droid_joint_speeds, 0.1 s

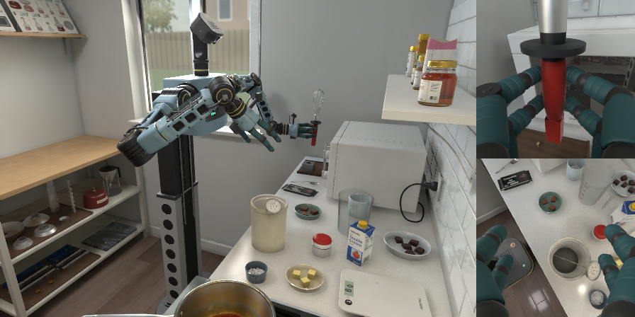R joints 2 67 24 123 104 -87 64, 419 -280 371, 35 57 -74, 85 -53 0, 99, tips 19 -58 131, 19 58 131, -19 58 131, -19 -58 131. L joints 39 94 -91 124 -55 -65 -137, 462 438 230, 97 25 -4, 24 -97 -7, 18, tips 19 15 130, 19 -19 130, -19 -18 131, -19 16 131. Torso joints 888. Base. Camera 739 -1215 650, -37 87 -33, 92 39 -1

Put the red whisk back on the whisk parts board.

[0.00, 0.00, 0.01, 0.00, 0.00, 0.00, 0.00, 0.11, 0.000, 0.000, 0.000, 0.000, 0.000, 0.000, 0.000, 0.000, 0.000, 0.000, 0.000, 0.000, -0.23, -0.54, -0.13, -0.51, -0.05, -0.33, -0.07, 0.97, 0.000, 0.000, 0.000, 0.000, 0.000, 0.000, 0.000, 0.000, 0.000, 0.000, 0.000, 0.000, 0.000, 0.000, 0.000, 0.00]
